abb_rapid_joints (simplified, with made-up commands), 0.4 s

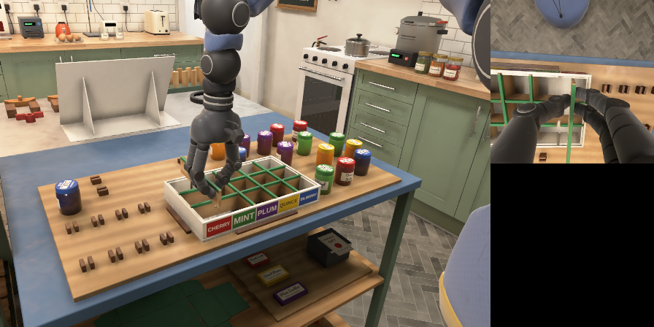R joints -9 118 -17 133 -50 3 101, 455 -551 124, 5 2 -100, 85 52 5, 0, tips 0 -11 176, 15 11 178, -15 10 178. Torso joints 711. Base. Camera 424 172 525, -5 -90 -43, -100 3 5
MoveAbsJ [-9.0,117.9,-16.6,132.9,-49.6,2.6,100.9], v10, fine, tool0;
g_MoveTo 0.0;
Set_thumb [0.0,-11.3,175.5];
Set_index [15.2,10.7,177.6];
Set_middle [-15.2,10.4,178.2];
Set_torso [710.6];
Set_base [0.0,0.0,0.0];

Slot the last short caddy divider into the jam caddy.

MoveAbsJ [-5.0,118.9,-24.0,133.5,-46.7,2.0,98.1], v80, fine, tool0;
Set_thumb [0.0,16.9,159.2];
Set_index [15.2,-12.0,166.0];
Set_middle [-15.2,-15.2,165.4];
Set_base [-0.1,0.0,0.0];
